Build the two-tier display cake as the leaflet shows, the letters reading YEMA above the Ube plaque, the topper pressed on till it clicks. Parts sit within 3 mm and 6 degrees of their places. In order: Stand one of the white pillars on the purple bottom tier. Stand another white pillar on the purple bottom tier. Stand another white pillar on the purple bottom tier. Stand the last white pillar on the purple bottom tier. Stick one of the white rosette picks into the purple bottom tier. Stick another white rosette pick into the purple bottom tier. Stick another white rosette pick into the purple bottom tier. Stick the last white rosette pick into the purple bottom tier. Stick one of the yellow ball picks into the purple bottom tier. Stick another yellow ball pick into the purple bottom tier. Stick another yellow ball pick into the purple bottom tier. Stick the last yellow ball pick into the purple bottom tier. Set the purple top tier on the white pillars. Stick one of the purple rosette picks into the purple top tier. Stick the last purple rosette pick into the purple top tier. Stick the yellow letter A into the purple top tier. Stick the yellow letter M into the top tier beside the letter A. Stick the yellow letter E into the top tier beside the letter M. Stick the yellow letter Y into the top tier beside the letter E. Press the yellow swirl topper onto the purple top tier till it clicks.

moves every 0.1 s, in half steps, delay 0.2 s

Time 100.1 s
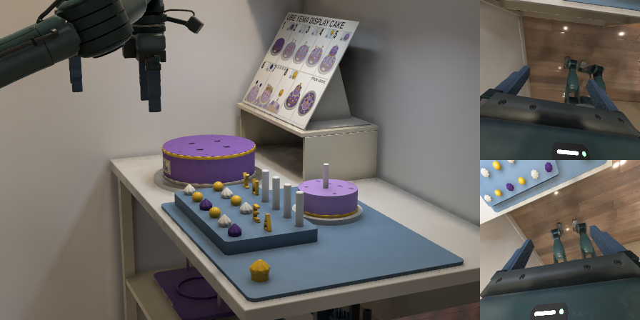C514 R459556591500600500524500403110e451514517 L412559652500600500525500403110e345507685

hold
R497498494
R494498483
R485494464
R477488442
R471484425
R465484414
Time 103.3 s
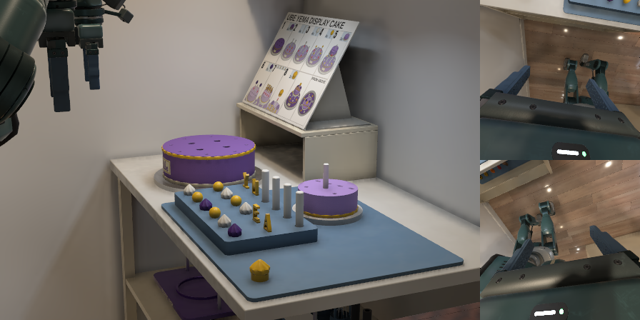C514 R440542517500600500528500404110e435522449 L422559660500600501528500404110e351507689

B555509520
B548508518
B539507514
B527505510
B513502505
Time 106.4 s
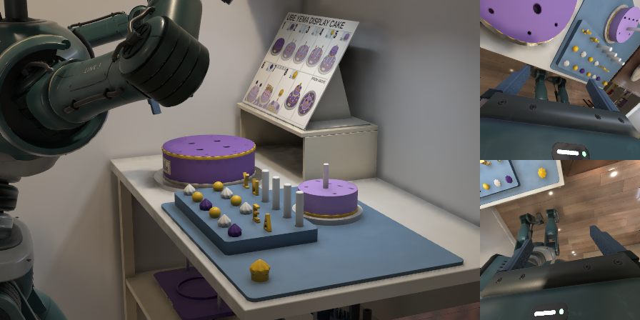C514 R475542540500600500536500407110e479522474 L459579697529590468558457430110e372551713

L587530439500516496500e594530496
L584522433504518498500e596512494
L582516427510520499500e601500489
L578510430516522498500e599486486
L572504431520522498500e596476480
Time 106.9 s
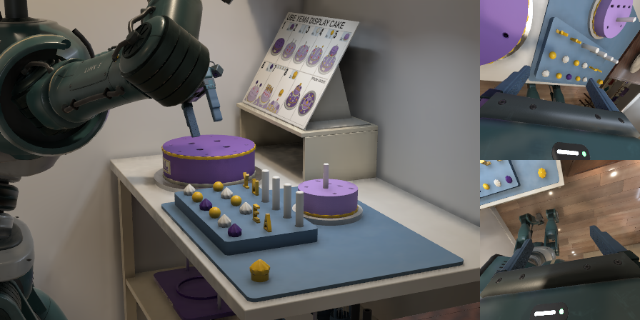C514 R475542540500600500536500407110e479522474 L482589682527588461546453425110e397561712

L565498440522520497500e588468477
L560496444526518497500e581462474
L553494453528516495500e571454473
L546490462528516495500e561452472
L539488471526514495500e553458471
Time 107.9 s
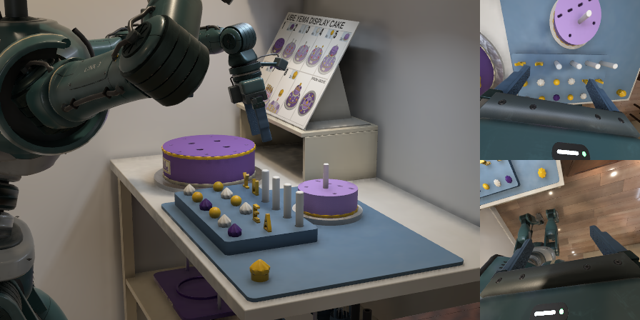C514 R475542540500600500536500407110e479522473 L512587656524597495517491402110e437542699

L508496497508502499500
hold
L500500500
hold
hold
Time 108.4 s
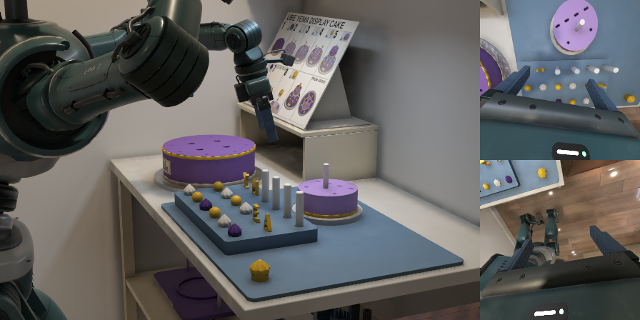C514 R475542540500600500536500407110e479522474 L515585655525597504514500401110e440538695

L500502500500500500460
L500508500500500500460
L498528498498500500460
L498546498498500500460
L500554500500500498460
L500554500500500498460
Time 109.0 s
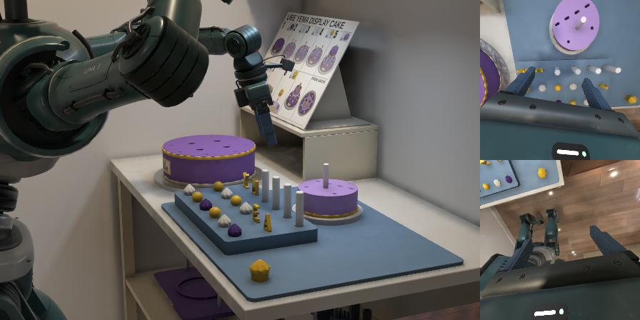C514 R475542540500600500536500407110e479522474 L515589655525597503514500401087e440539696

L500538500500500500460
L500524500500500500465e500502500
L500512500e500498500
hold
hold
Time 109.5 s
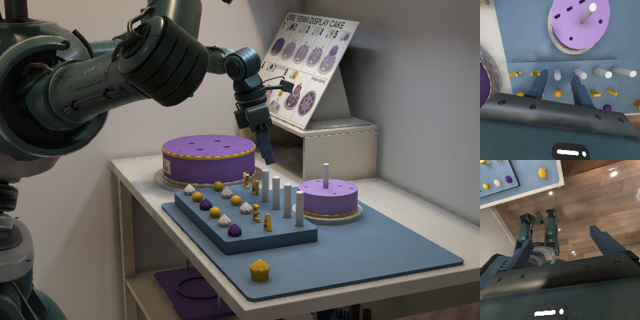C514 R475541540500600500536500407110e479522474 L515600655526597503514499401042e440544696

hold
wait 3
L498510500500498500500
L496522500
L494538503
L496546502
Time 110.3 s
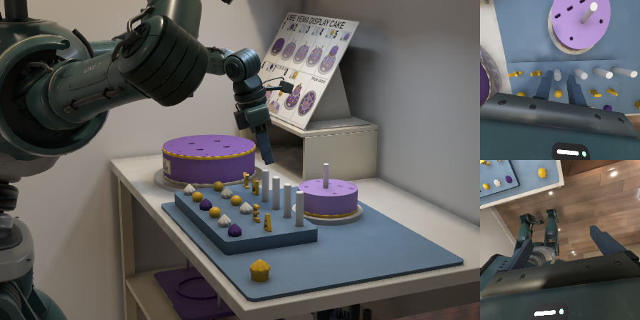C514 R475542540500600500536500407110e479522473 L515601655526597503514499401029e440545696

L498542500
L500528500500498500470
L500514500
L500506500
hold
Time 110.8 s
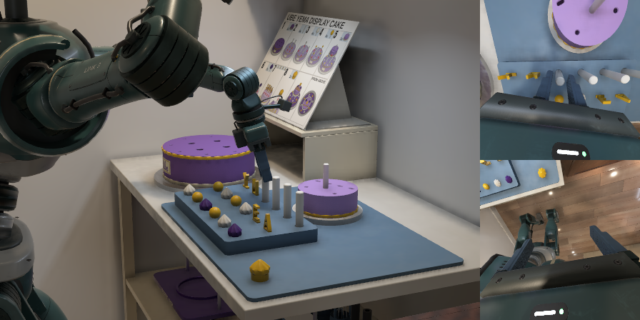C514 R475542540500600500536500407110e479522473 L514611655526597503515499401024e439550696

hold
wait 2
L500492500
L500480500
L500464500
L500452502
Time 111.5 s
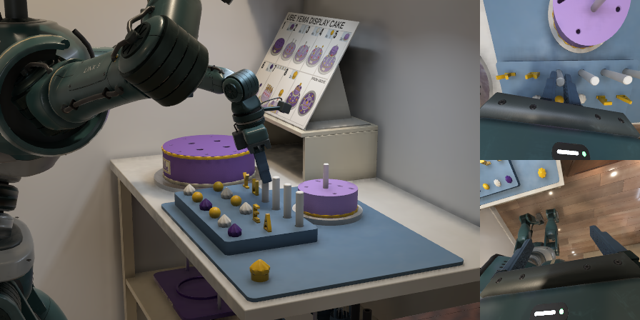C514 R475542540500600500536500407110e479522473 L514611655525597503515499401015e439550696

L496440513e493464509
L490434530500496500500e482462516
L481436555500492500500
L473444576500488500500
L469456589500488502500
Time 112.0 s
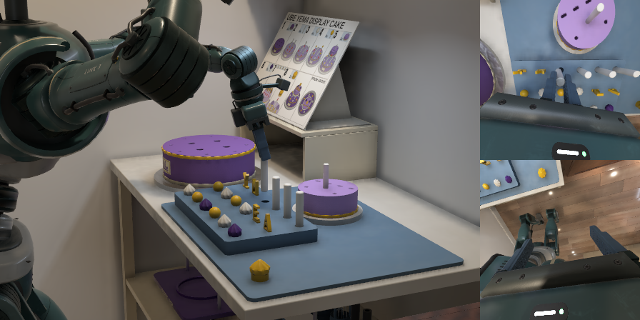C514 R475542540500600500536500407110e479522474 L513597658526597504516499401015e437543698

L469464593500486502500
L467474595500486500500
L466480597500486500500e441492527
L466482599500486500500e444492523
L466486597500486500500e450494518
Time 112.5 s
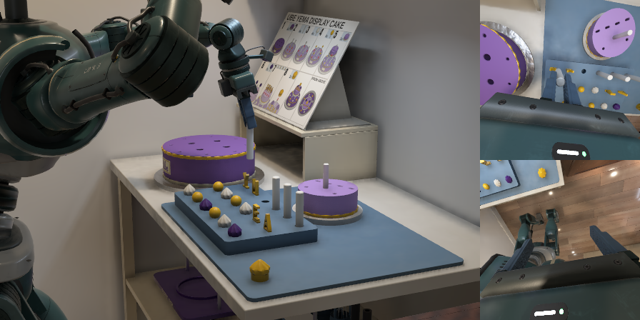C514 R475542540500600500536500407110e479522473 L505586682525597507528499404015e423539707

L466490597502486502500
L466492597502486500500
L466496597500486500500
L464498599500486500500
L464502599500486500500
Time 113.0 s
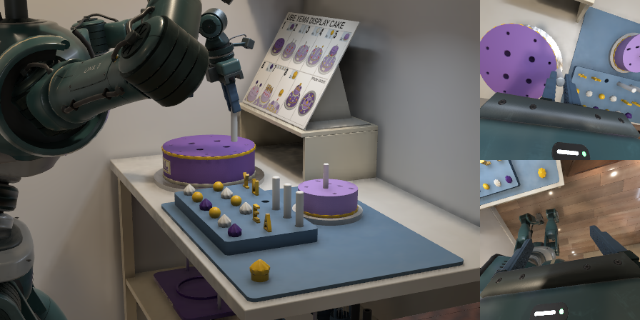C514 R475542540500600500536500407110e479522473 L495582709524597510541500409015e409538712

L466506597500484500500
L469508591502486500500e480496502
L473512578502488500500
L480512553
L488514530500496502500
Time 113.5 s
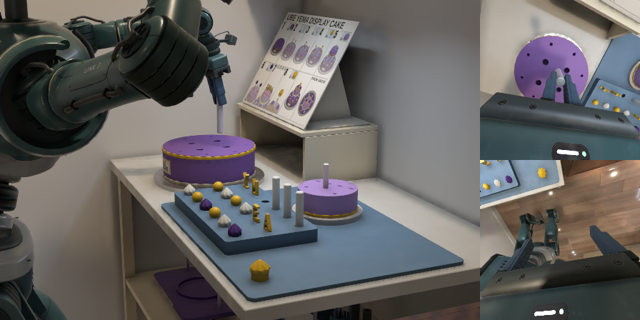C514 R475542540500600500536500407110e479522473 L486583735522597513553499415015e401539714

L496508513
hold
L500500500
hold
hold
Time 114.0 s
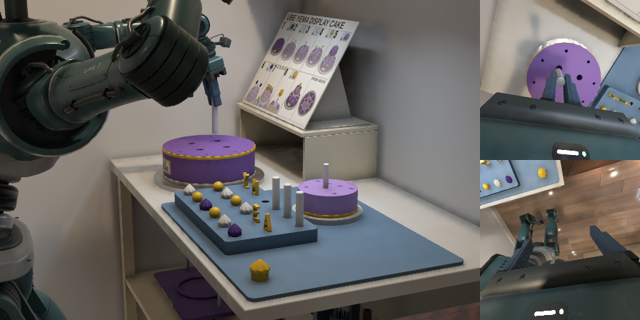C514 R475542540500600500536500407110e479522473 L483585744521597514556500417015e401540714

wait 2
L504508500500500498500
L506516501502500498500
L506518501
L506518501
L502520502
L500522500
